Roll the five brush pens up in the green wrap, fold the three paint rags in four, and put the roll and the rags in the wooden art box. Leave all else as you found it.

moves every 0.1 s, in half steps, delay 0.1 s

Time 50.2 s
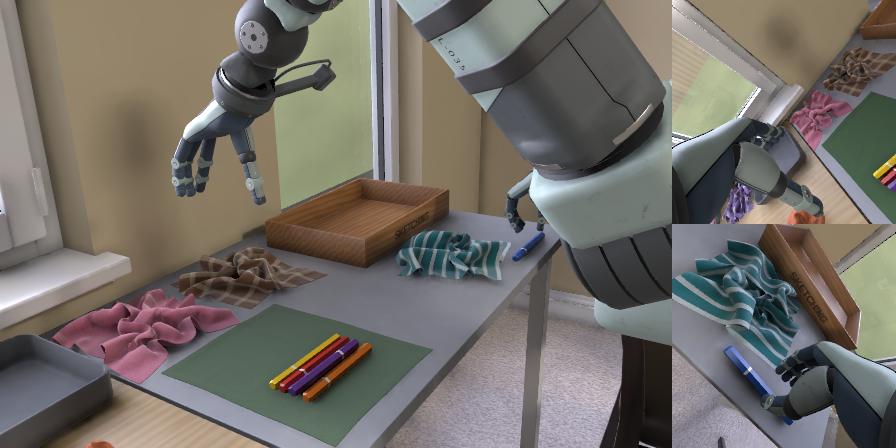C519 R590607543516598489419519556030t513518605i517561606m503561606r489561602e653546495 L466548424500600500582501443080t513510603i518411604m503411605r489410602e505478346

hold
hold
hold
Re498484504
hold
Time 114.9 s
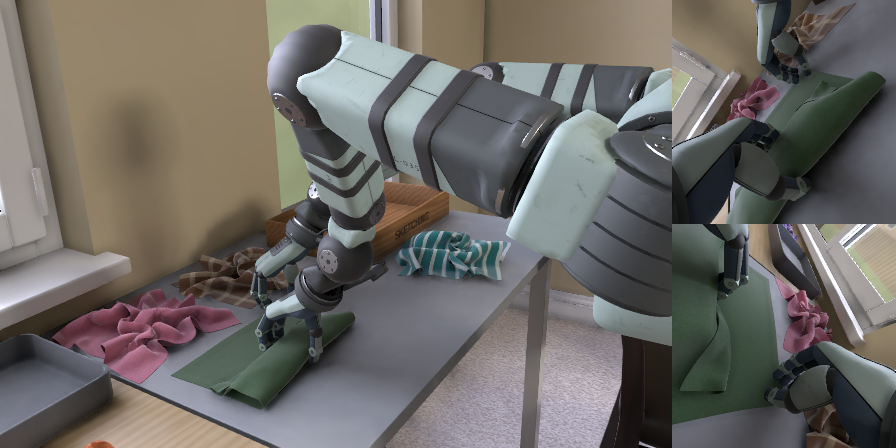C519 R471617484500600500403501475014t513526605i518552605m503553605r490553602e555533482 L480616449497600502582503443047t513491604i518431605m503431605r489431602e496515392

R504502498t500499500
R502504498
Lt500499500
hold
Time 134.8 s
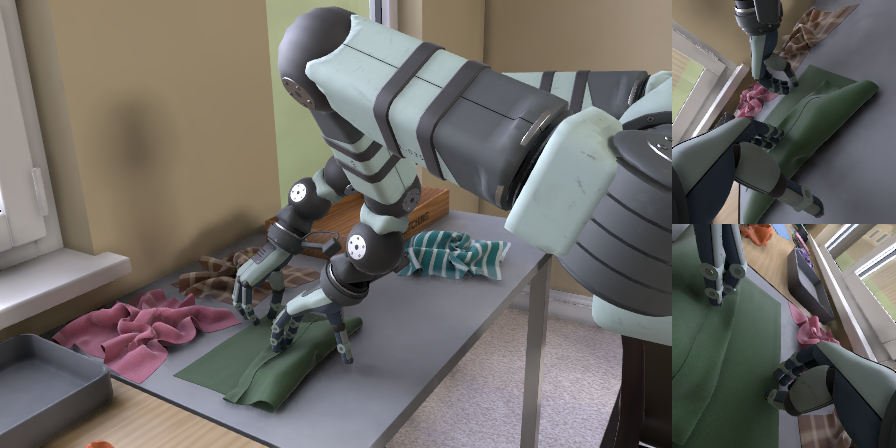C519 R466616475500600500410500457015t513526604i518553605m503553605r490554602e550536476 L488612443497600501587503451080t513511603i518411604m503411605r489410602e498511393

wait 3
R504500498
R504502498
R502502498
hold
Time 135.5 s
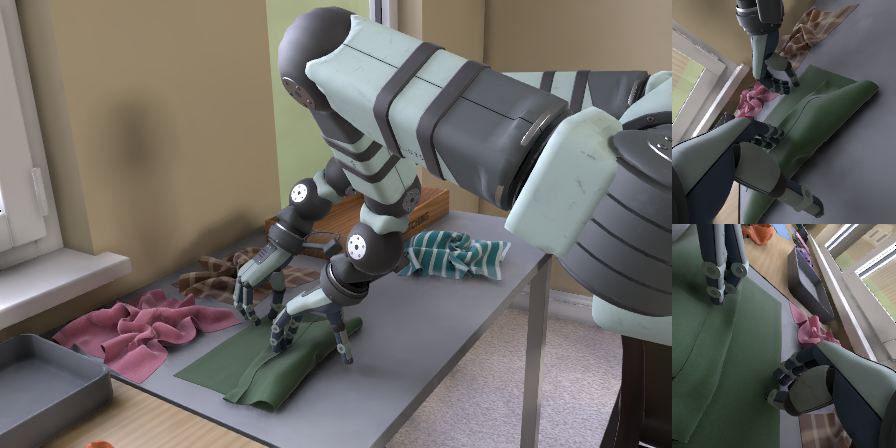C519 R466617475500600500410500457015t513526604i518553605m503553605r490554602e550536476 L488612443497600501587503451080t513511603i518411604m503411605r489410602e498511393

R502500498
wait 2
L500500500
L498500502
R502502498 L498500502
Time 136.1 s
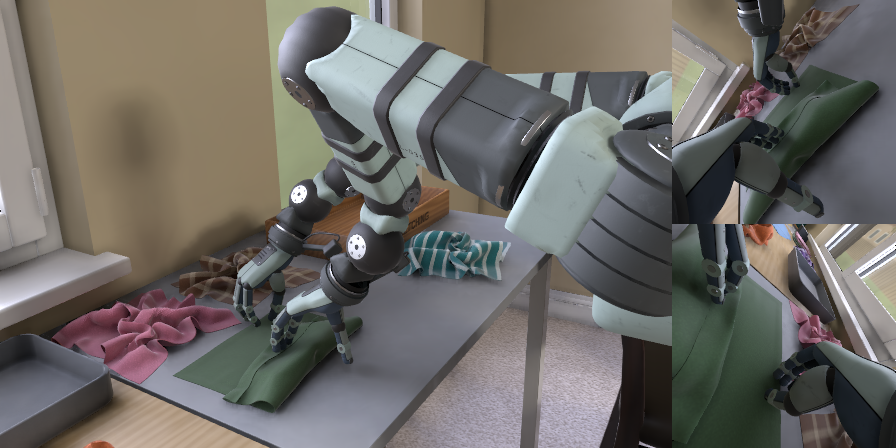C519 R466617475500600500410500457014t513526604i518553605m503553605r490554602e550536476 L487613443497600501587503451080t513511603i518411604m503411605r489410602e498511393

L496500502
L494500502
L494498502
R504502498 L494498504
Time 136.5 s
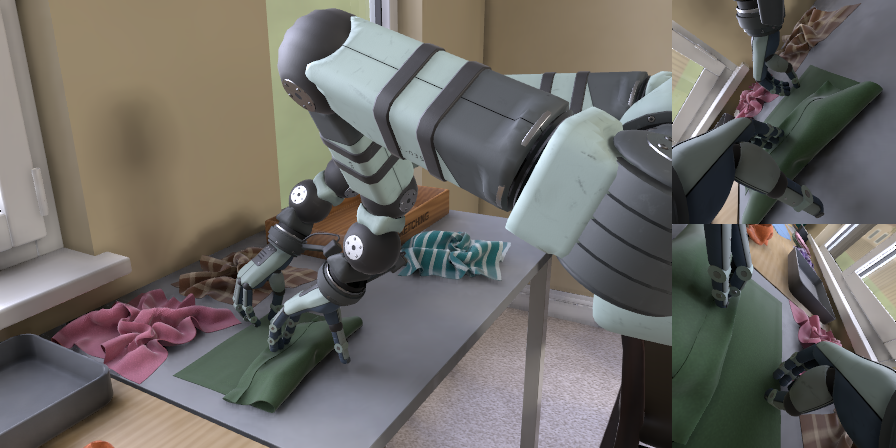C519 R465617475500600500410499457014t513526604i518552605m503553605r490554602e550537476 L486613444497600501587503451080t513511603i518411604m503411605r489410602e498512393

L494500504
L496502502
Rt500500501 L496502502
L494502504
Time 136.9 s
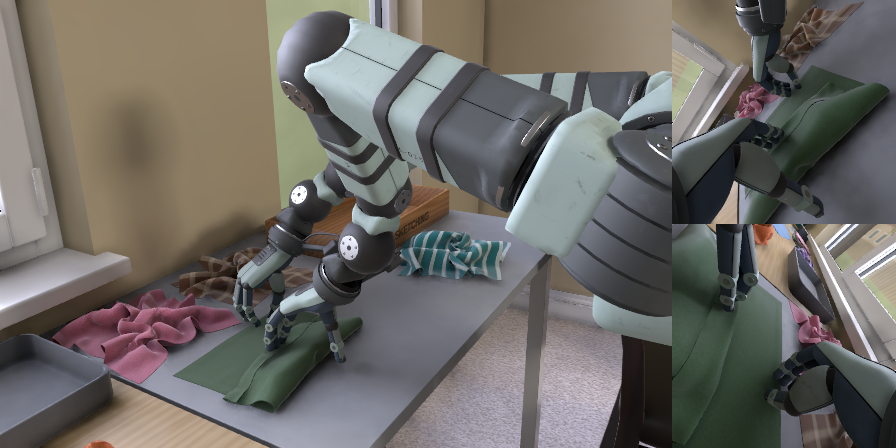C519 R466617475499600500410499457014t513526604i517552605m503553605r490554602e550537476 L485613445497600501587503451080t513511603i518411604m503411605r489410602e498512393

L494504504
L496504502
L498504502
L498504502
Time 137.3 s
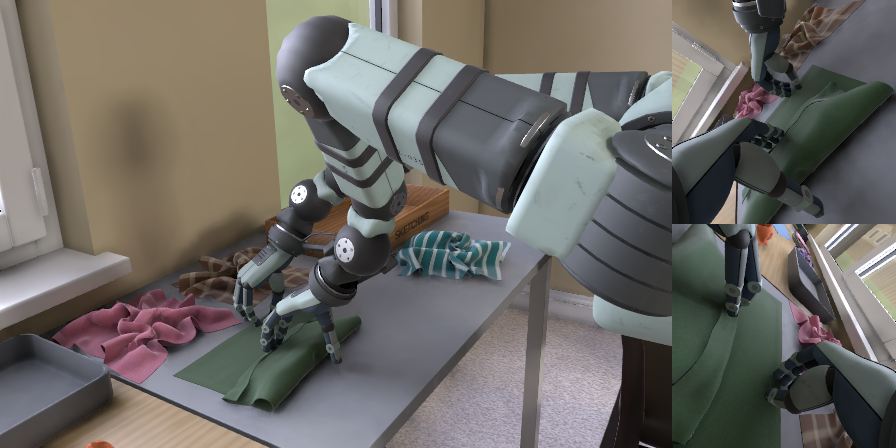C519 R466617475500600500410500457014t513526605i517552605m503553605r490554602e550537476 L484614446497600501587503451080t513511603i518411604m503411605r489410602e498513393

L498504500
L498506500
L500506500
Rt500499500 L500504500
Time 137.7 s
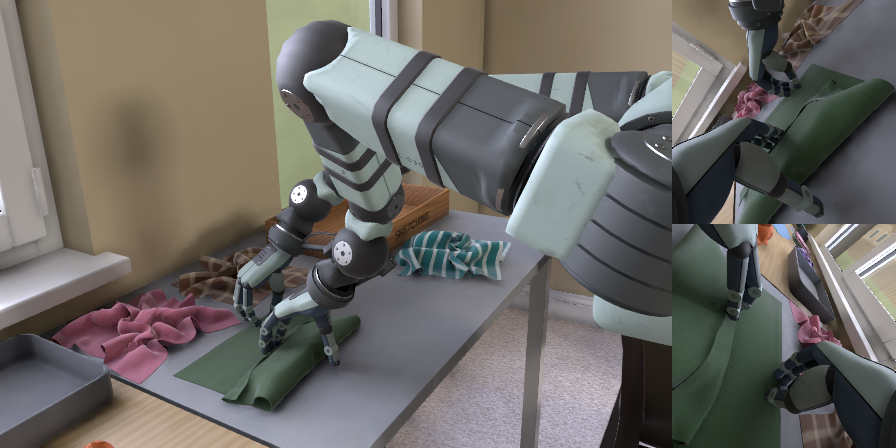C519 R466617475500600500410500457014t513526605i517552605m503553605r490554602e550537476 L483615446497600501587503451080t513511603i518411604m503411605r489410602e497514394

L500502500
hold
hold
Rt500499500
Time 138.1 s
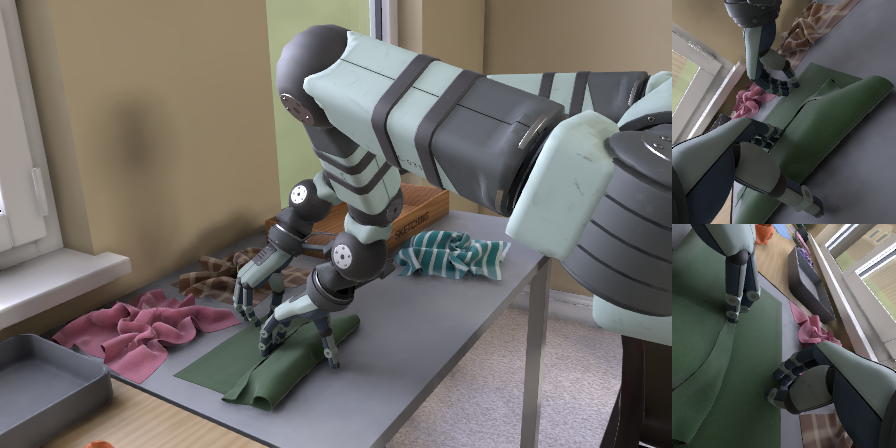C519 R466617475500600500410500457014t513526605i517552605m503553605r490554602e550537476 L483616447497600501587503451080t513511603i518411604m503411605r489410602e497515394

hold
hold
L502498498500502498500t500498501i500501501m501502501r501503500
Rt500499500 Lt500493502i500504501m501503501r501507500
L504500496500502500500t500497501i500503501r500502500
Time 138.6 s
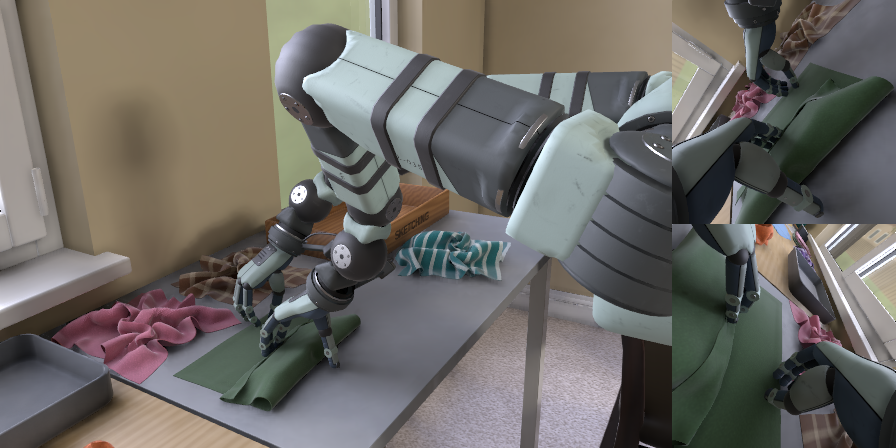C519 R466617475500600500410500457014t513526604i517552605m503553605r490554602e550537476 L483616447498600501587503450080t513510603i518412604m503412605r489412602e497515393

Lt500496501i500504501m500502500r500503500
L504498496500502500500t499500500i500502501m500500499r500499500
L504498496t500498500i500503500m500503500r500502500
L504500496500502500500t500496501i500503501m500501500r500504500
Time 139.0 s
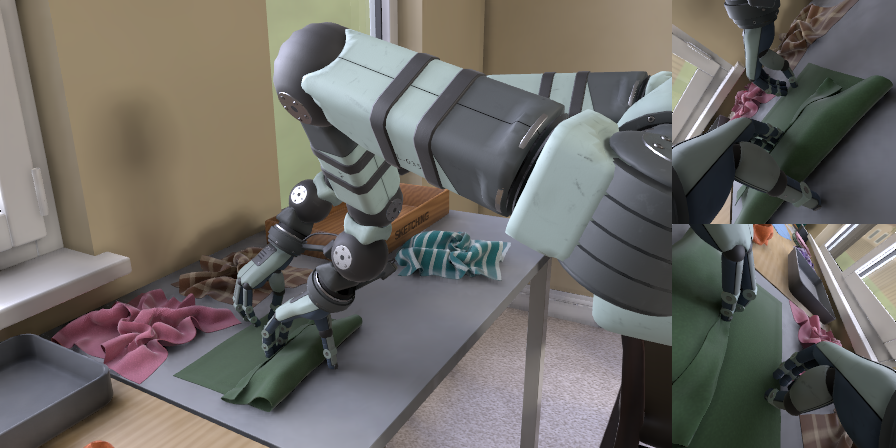C519 R466617475500600500410500457014t512526604i517552605m503553605r490554602e550537476 L484616446498600501586503449079t513506605i518415605m504414605r490415602e497514393

L504500496t500499500i500500499m500502500r500500499
Ri501501500 L504498496500502500500t500499500i500502500m500503500r500501500
L504498496t500498500m500501500r500503500
L504500496500502500500t500501499i500501500m500501500r500502500
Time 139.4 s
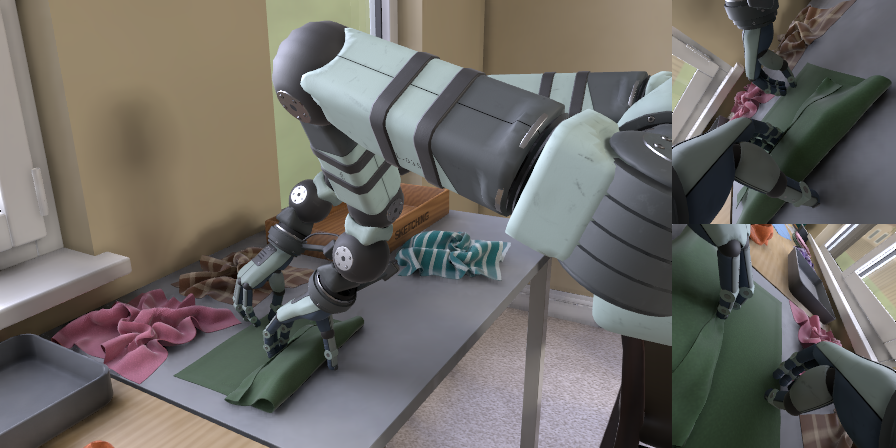C519 R466617475500600500410500457014t512526604i518552605m503553605r490554602e550537476 L484616445498600501585503448074t513503605i518417605m504417605r490417602e497514393

L506500498t500498499i500504500m500504500r500503500
L506498498500502500500t499500500i500502500m500501500r500504500
Ri500501501 L506498496t500494501i500505501m500503500r500505500
Ri499501501 L504500496500502500500t500497500i500502500m500502500r500502500
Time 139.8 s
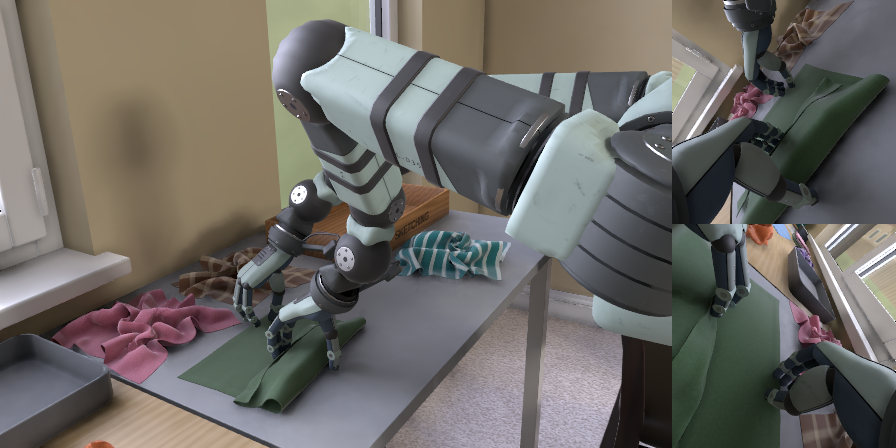C519 R466617475500600500410500457014t513526604i518553605m503553605r490554602e550537476 L485616445497600501585503447070t512502605i518419605m504419605r490421602e497514393

L504500496t500497500i500505500m500505500r500502500
Rt501500500 Lt500498499m500505500
R504504500i500501500 L504498496500502498500t500497500i500505500m500505500r500503500
Lt500499500i500502500m500501500r500504500
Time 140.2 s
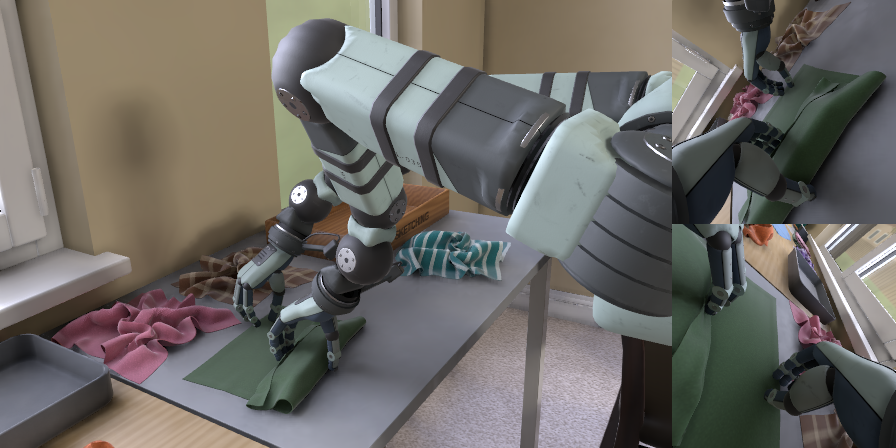C519 R466617474499600500410499457014t513526604i517552606m503553605r490554602e550537476 L486616445498600501584503446062t513498605i518422605m504424605r490424602e497514392

L504500496500502500500t500493500i500506500m500502500r500505500
R502502500 L504500496t500487500i500509501m500504500
L506500496500502500500t500485500i500510501m500505500
Rt499500500 Lt500485499i500511500m500505499r500503500
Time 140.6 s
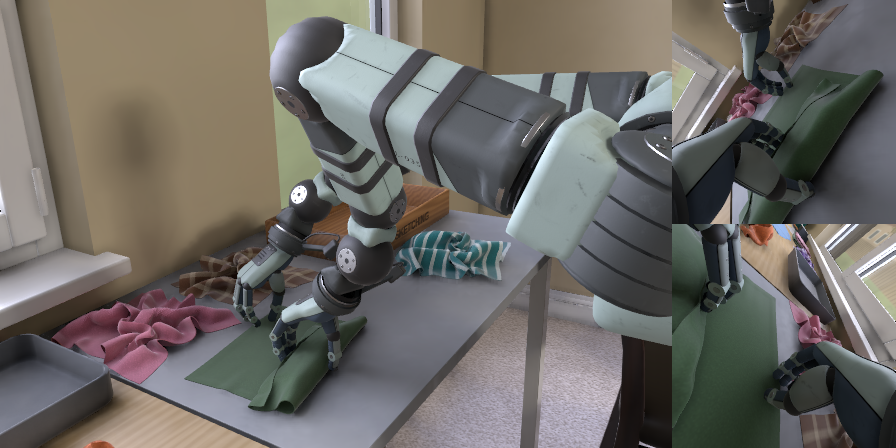C519 R466617475500600500410499457014t513526604i518552605m503553605r490554602e550537476 L486616444498600502583503445057t513494605i518424605m504425605r490428602e496513392

Ri500502500 L506502496m500505500
L502500498500502500500t500491498i500509499m500506499r500505500
Lt500494499i500508500m500505500r500506500
R504504498 Lt500496500i500506500r500506500
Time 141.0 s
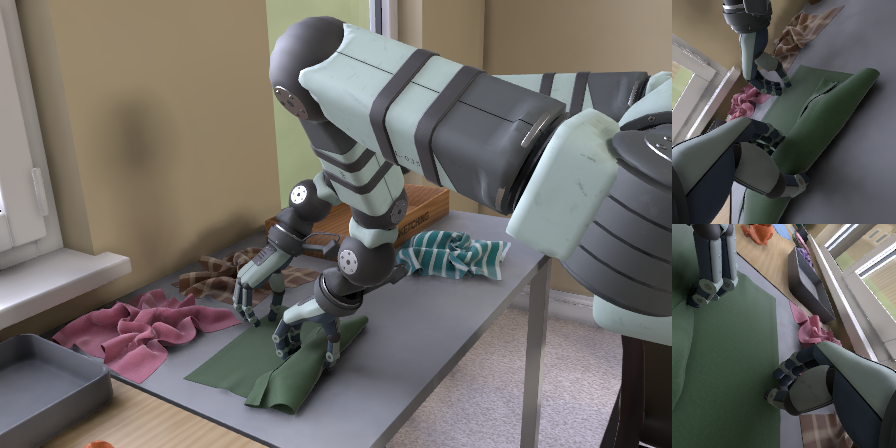C519 R466617475500600500410500457014t513526604i518553605m503553605r490554602e550537476 L487616444498600501583502444043t513486604i518430605m504430605r490432602e496513392

Lt500497500r500505500
R504502500 Lt500498500i500504500
Rt499500501 Li500503500
Ri500500501 Lt500498500i500502500
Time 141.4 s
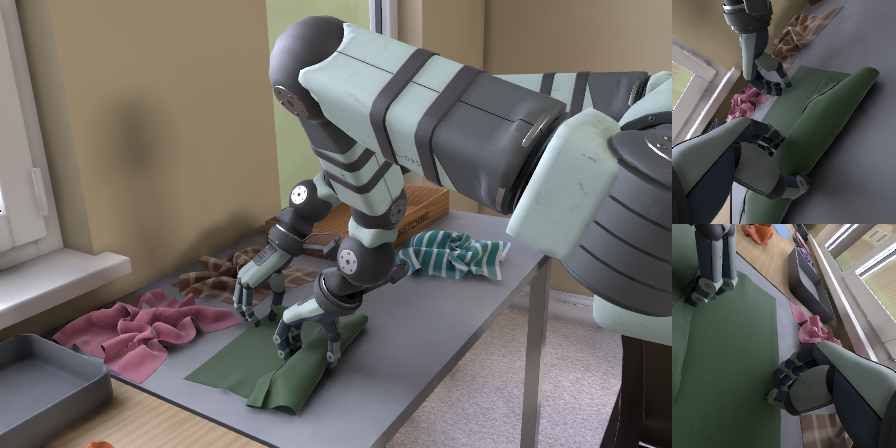C519 R466617475500600500410500457014t513526604i518553605m503553605r490554602e550537476 L487616444498600501583502444044t513489605i518432605m504433605r490435602e496513391

hold
Rt499499500 Lt500498500
Li500501500
hold
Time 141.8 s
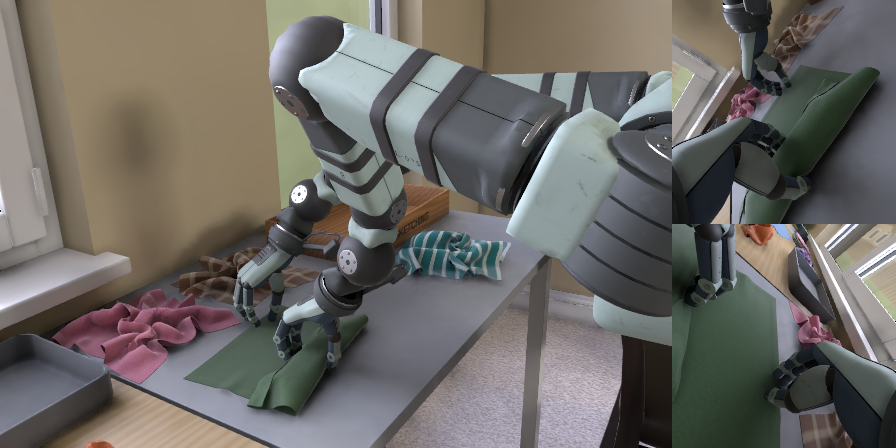C519 R466617475500600500410500457014t513526605i518553606m503553605r490554602e550537476 L487616444498600501583502444045t513490605i518432605m504433605r490436602e496513391

Lt499498500
hold
Lm500500501
Ri500500499
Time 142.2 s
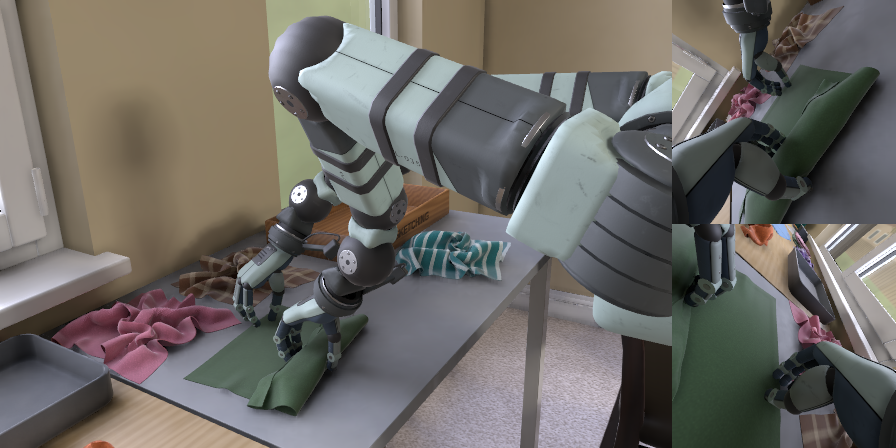C519 R466617475499600500410499457014t512526605i518553606m503553605r490554602e550537476 L487616444498600501583502444045t513491605i518432605m504433605r490436602e496513391

hold
hold
hold
hold
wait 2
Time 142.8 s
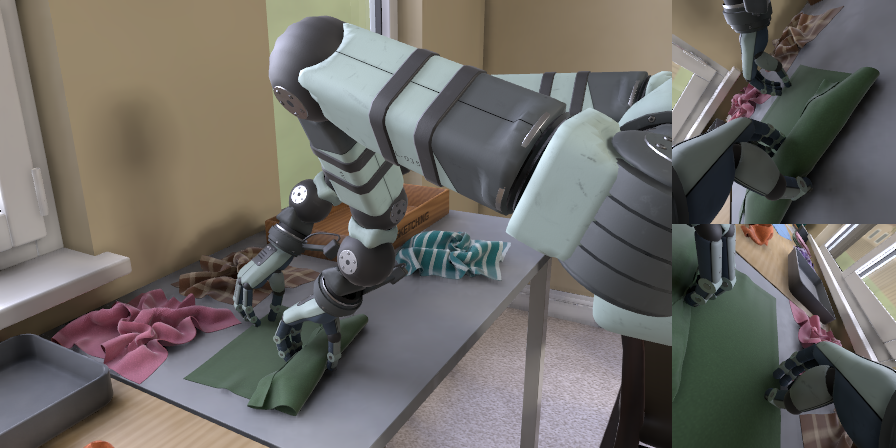C519 R466617475500600500410500457014t512526605i518553605m503553605r490554602e550537476 L487616444498600501583502444045t513491605i518432605m504433606r490436602e496513391

R504494500t500497499i500501500m500501500r500501500 L502500500500498500500t500498500
R504486500t500496499i500502500m500502500 L502498500498496498500r500499500
R504476504502500500500t500496500i500503501m500503500r500502500 L502498498498496498500r500497500
R506474504r500502500 L500498498500496500500i500502500
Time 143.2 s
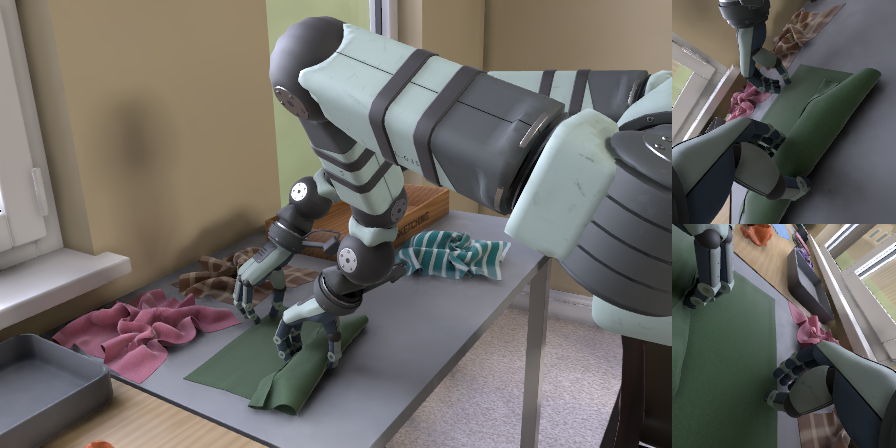C519 R466615475500600500410500457018t512524604i518554605m503554605r489554602e550535476 L487616444499600500584501445045t513491605i518432605m504433606r490436602e496513392

R512478508500500500500t500497500i500504500m500504500r500504500 L500500498500496500500t500497500m500502500r500501500
R520482513t500499500i500502500m500502500r500502500 L502500498500496500500t500492499i500504499m500503499r500504500
R533484523498500502500t500496500i500505500m500505500r500505500 Lt500488499i500506500m500504499
R541484529498500504500t500499500i500501500m500501500r500502500 L502498500500496500500t500487498i500507499r500504500
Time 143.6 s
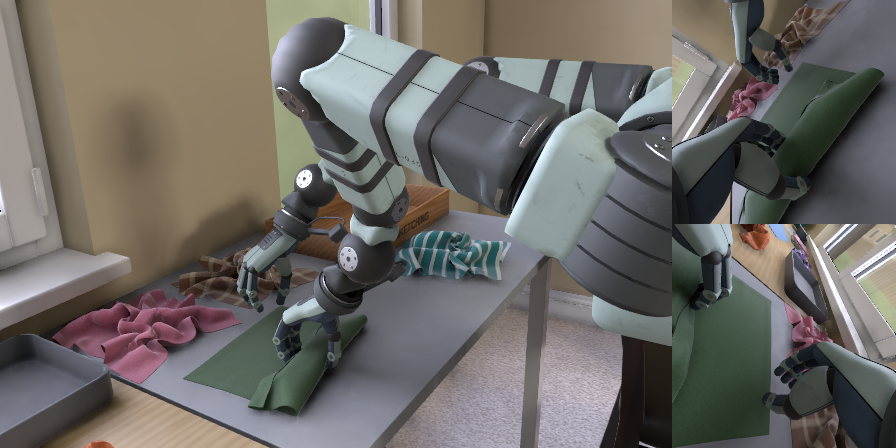C519 R469611478500600500410500457024t512521604i518558605m503558605r489558602e552530479 L487616444499600501585501448044t513490605i518433605m504434605r490436602e497513392

R549484535498500504500t500496500i500504500m500504500r500505500 Lm500504499
R553486536496500504500t501499500i500501500m500501500r500501500 L502500498500498498500t501488498i500507499m500505499r500504500
R555488538496500506500t501495500i500504500m500504500r500504500 L502500498500496498500t501492499i500505499m500505499r500504500
R555488538498500506500t500499500i500501500m500501500r500501500 Li500506500r500504500
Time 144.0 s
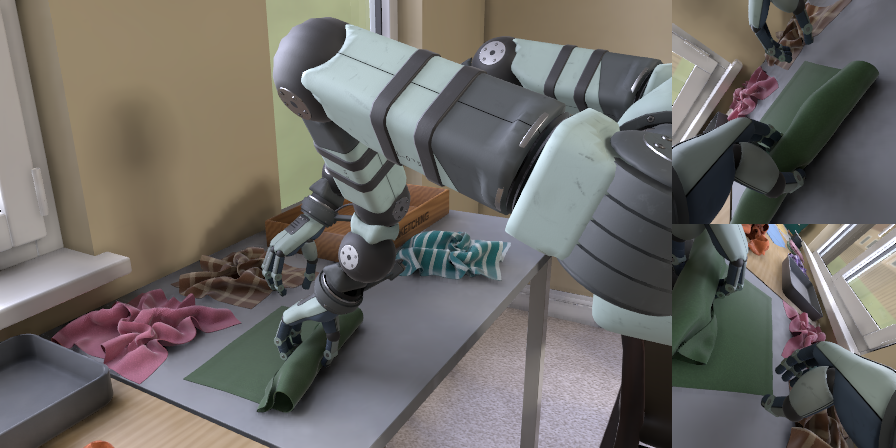C519 R479608486496600498410496457030t512518604i518561606m503561605r489562602e561524487 L487616444500600500586500450029t513480603i518438605m504438605r490439603e497513393

R551490534498500504500t500496500i500504500m500504500r500504500 L502500498500498500500m500504500
R545492531498500504500t500499500i500501500m500501500r500501500 Lt500493499i500506500r500503500
R535496523498500504500t500495500i500504500m500504500r500504500e533504523 Lt500492499i500507499m500504500r500503500
R522496515t500493500i500507500m500507500r500506500 L502504498498498500500r500504499
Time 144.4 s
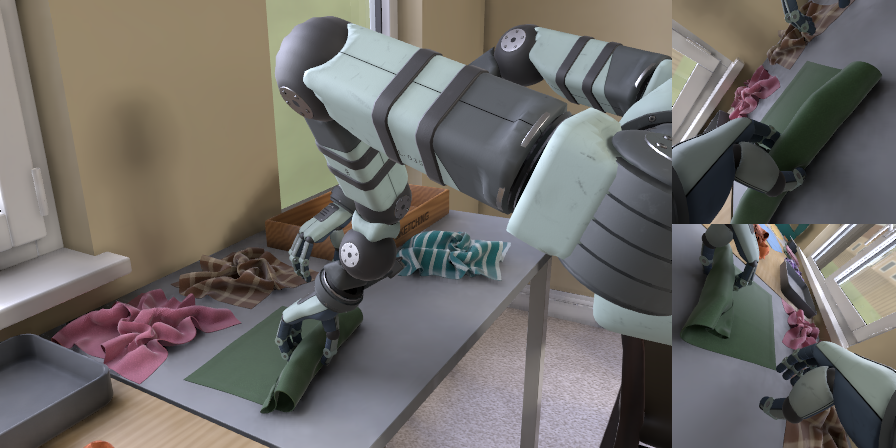C519 R489606494492600497410491457036t513515604i518564606m503564605r489565602e571521495 L487615444500600500587501451026t513479604i518439605m504440605r490442603e497513393

R512498506t500491500i500509500m500509500r500509500 Lt500491498m500504499
Lt500494499i500504499m500503500
Lt500494499r500503500
hold
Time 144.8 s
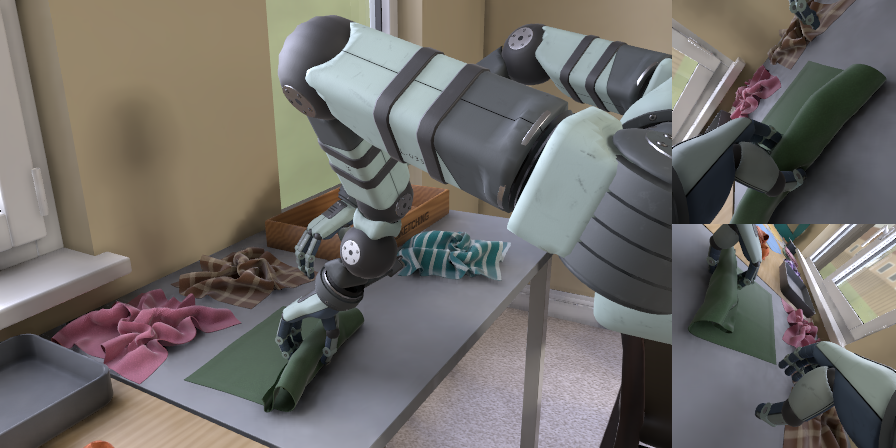C519 R491606495491600496410491457053t512507604i518572606m503573605r489573602e574521497 L487615444499600500588501452026t513480604i518441605m504442605r490444602e498513393

hold
Lr500502499
Lt500492498i499504499r500503499
Lt500492499r500502499
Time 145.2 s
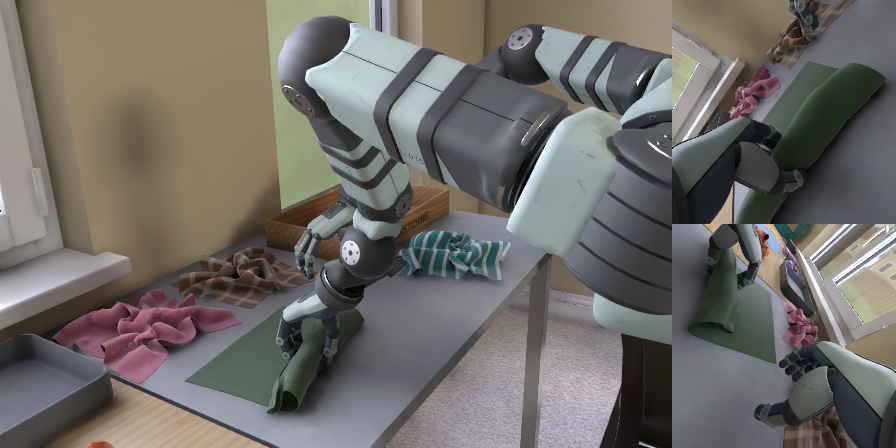C519 R491606495491600496410491457054t513506604i518573606m503573605r489574602e574521497 L487615444499600500588500452027t513481604i518441605m504442605r489445602e498513393

L502504496i500504500
hold
Lt500493499
R500500498 Lm500503499
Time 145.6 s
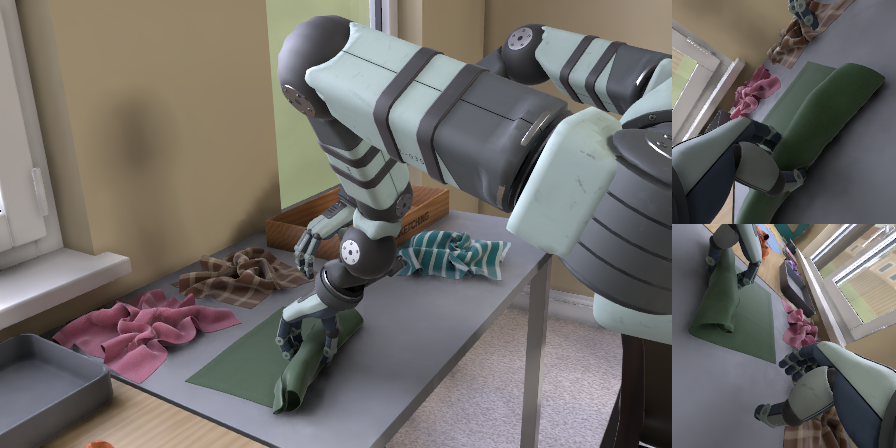C519 R491606495491600496410491457054t513506604i518573606m503573605r489574602e574521497 L487615444499600500588500452026t513481605i518441605m504442605r489445602e498513393

Lt500494499
Lt500496500i500503500m500502500r501500500
R500498498 Lt500497499
hold
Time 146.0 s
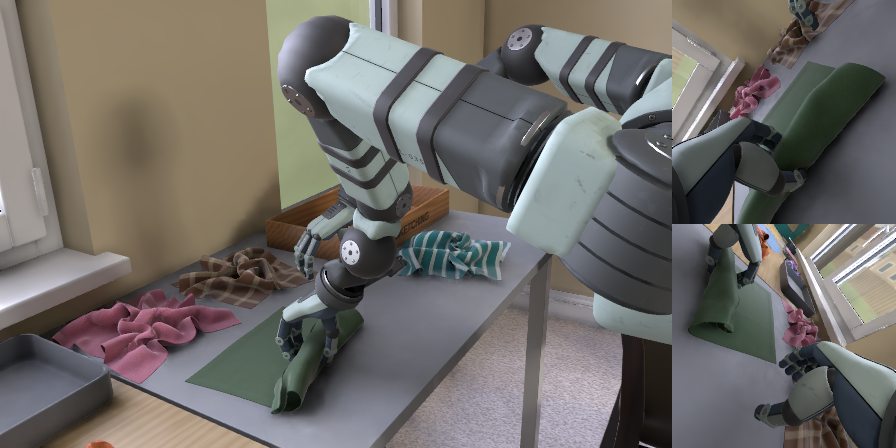C519 R491606495492600496410491457054t513506604i518573606m503573605r489574602e574521497 L487615444500600500588500452027t513482605i518441606m504442605r490445602e498513393

hold
R500498498 Lt500496500i500502500r499500500
hold
hold
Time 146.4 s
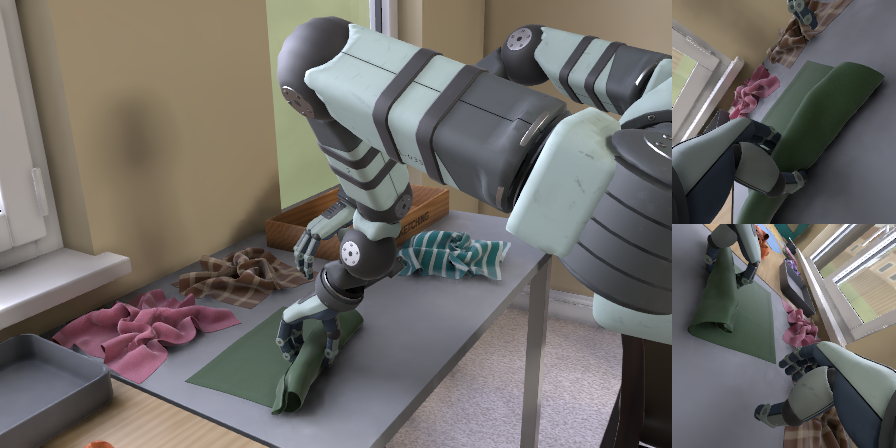C519 R491606495492600496410491457054t513506604i518573606m503573605r489574602e574521497 L487616444500600500588500452029t513483605i518441606m504442605r490445602e498513393

Li500502499
hold
hold
Lt500496499
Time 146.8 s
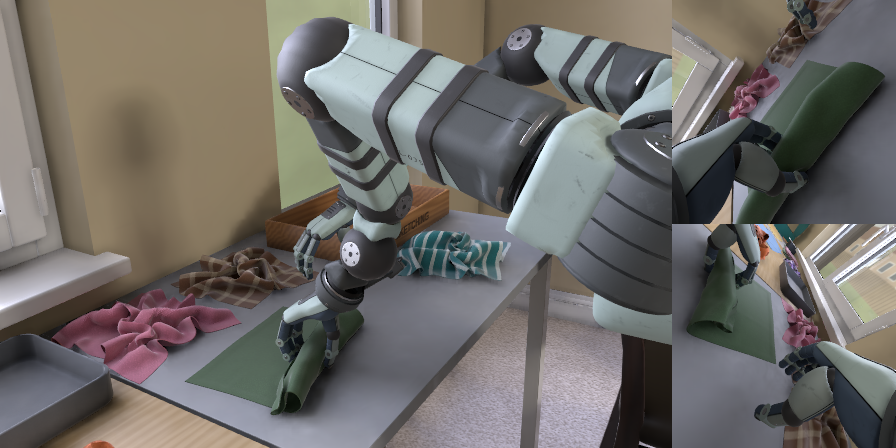C519 R491606495492600496410491457054t513506604i518573606m503573605r489574602e574521497 L487616444500600499588500452029t513483605i518441605m504442606r489444602e498513394

hold
hold
Lt500495500
Lt500493499i500503499m500502499
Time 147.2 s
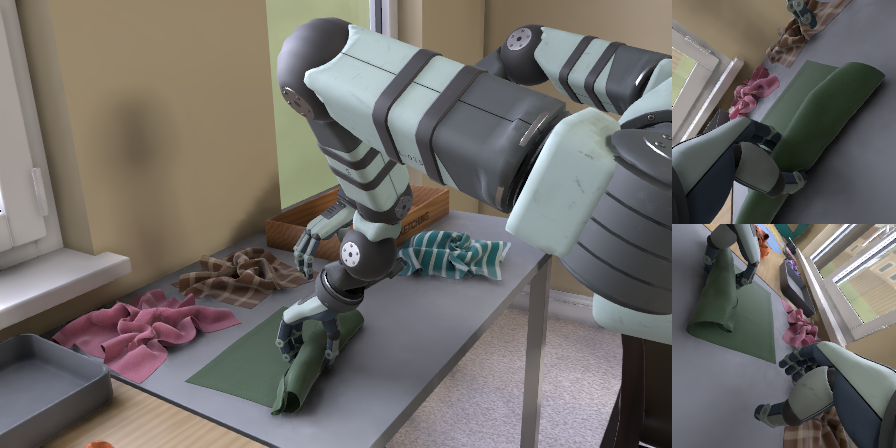C519 R491606495492600496410491457054t513506604i518573606m503573605r489574602e574521497 L487616444500600499588500452029t513484605i518441605m504442606r489444602e498513394

Lt500492499
Lt500493499i500503500
hold
Lt500493499m500503500
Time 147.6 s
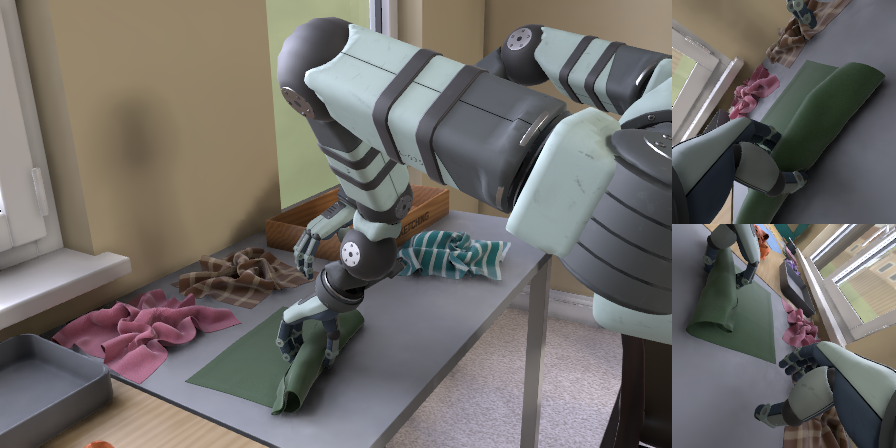C519 R491606495492600496410491457054t513506604i518573606m503573605r489574602e574521497 L487616444500600499588500452029t513483605i518441605m504442605r489444602e498513394

hold
Lt500494499
Lt500495499i500502499m500502499
hold
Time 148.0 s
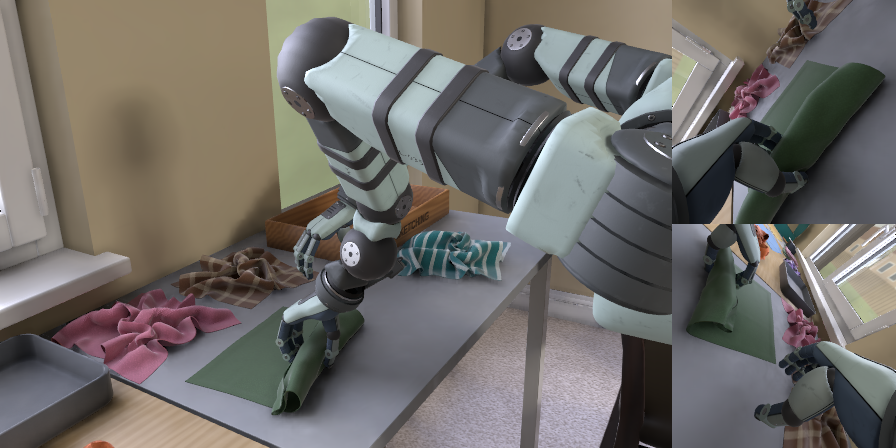C519 R491606495492600496410491457054t513506604i518573606m503573605r489574602e574521497 L487616444500600500588500452029t513483605i518441606m504443606r489444602e498513394

hold
hold
Lt500491499i500504500m500503500
Lt500490499i500505500
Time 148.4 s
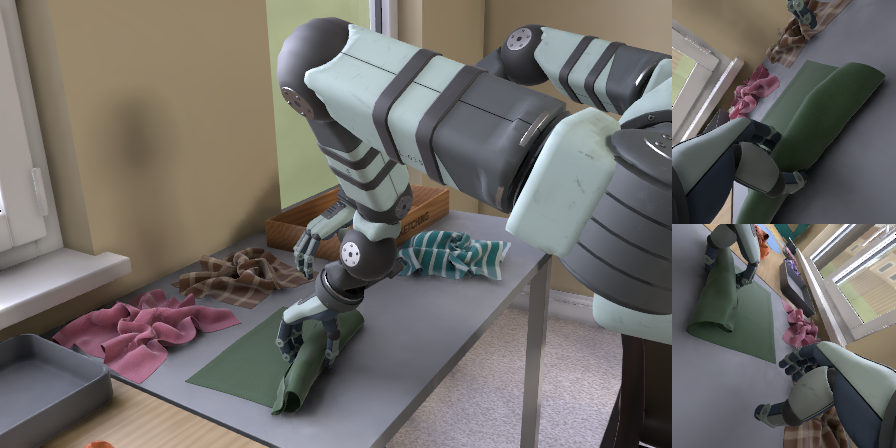C519 R491606495492600496410491457054t513506604i518573606m503573605r489574602e574521497 L487616444500600499588500452029t513483605i518441605m504442605r489444602e498513394

hold
Lt500491499m500503499
Lt500493499i500504499
Li500503499
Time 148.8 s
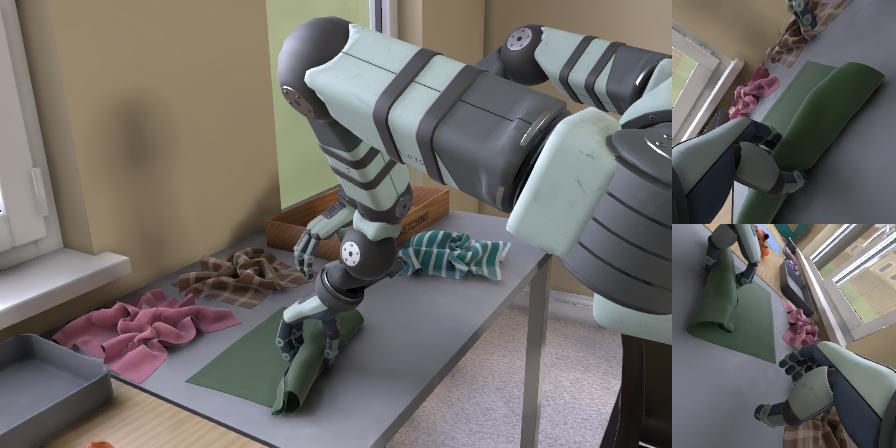C519 R491606495491600496410491457054t513506604i518573606m503573605r489574602e574521497 L487616444500600499588500452028t513483605i518441606m504442606r489444602e498513393

Lt500494499
Lt500495499
Lm500502500
Lt500495499i500502500
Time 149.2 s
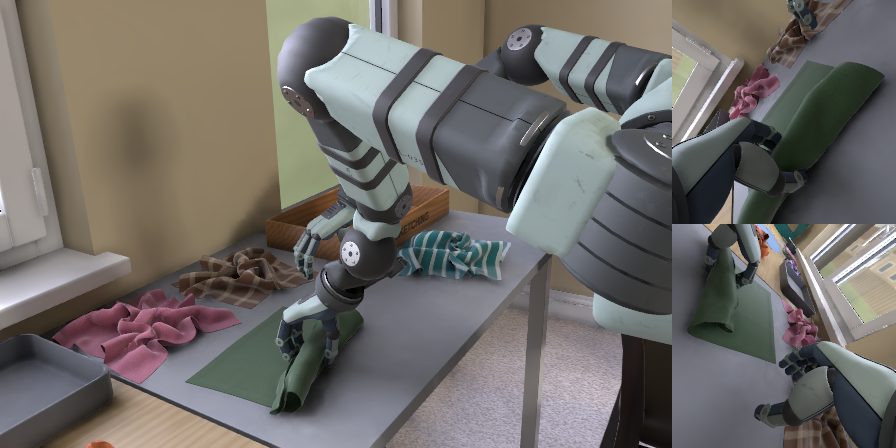C519 R491606495492600496410491457054t513506604i518573606m503573605r489574602e574521497 L487616444500600499588500452028t513483605i518442605m503443605r489444602e498513393

hold
Lt500496500
hold
hold
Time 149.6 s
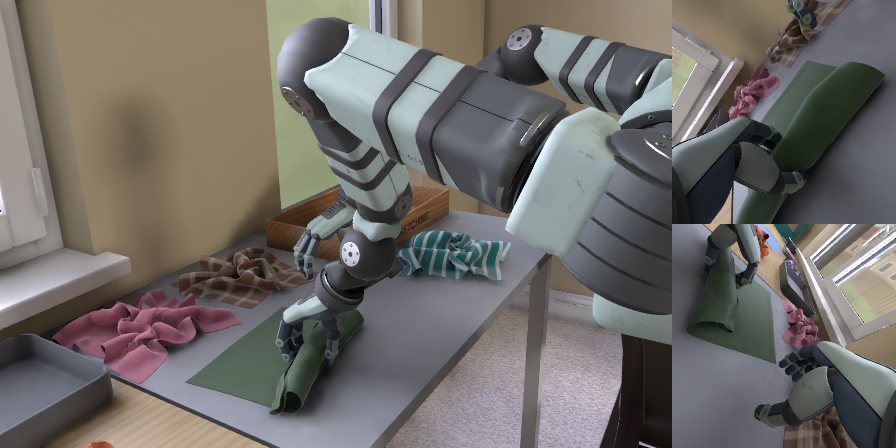C519 R491606495492600496410491457054t513506604i518573606m503573605r489574602e574521497 L487616444500600499588500452029t513484605i518441606m503442606r489444602e498513393

L500498498500504498500
L500496498500508496500t500495499r501500500
L500496498500508496500t500494499m500501499r500498500
L500496498498508498500t500494499i499504499m500502499r501500500
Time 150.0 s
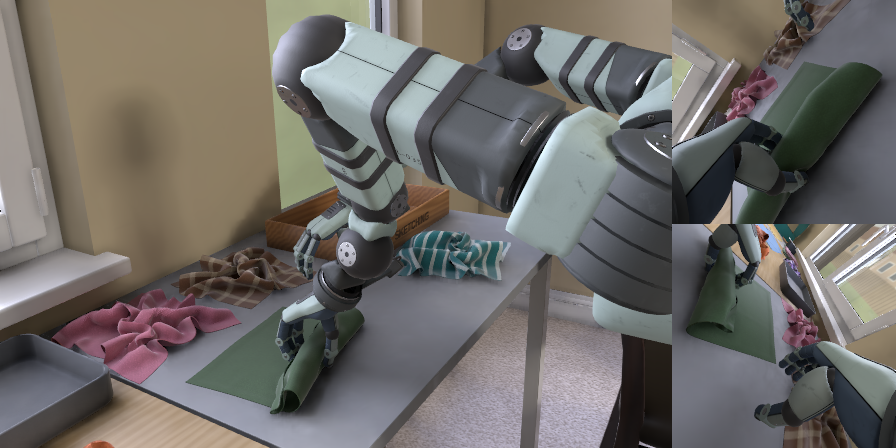C519 R491606495492600496410491457054t513506604i518573606m503573605r489574602e574521497 L487615444502600499585498448028t513483605i518441606m503443606r490444602e496513392

L502496498498508496500t500493499r500503500
L500498498498508496500t500489498i500506499m500504499r500506500
L500500498498508496500t501486497i500507499m500505499
L500500498498508496500t501489498i500505499m500503500
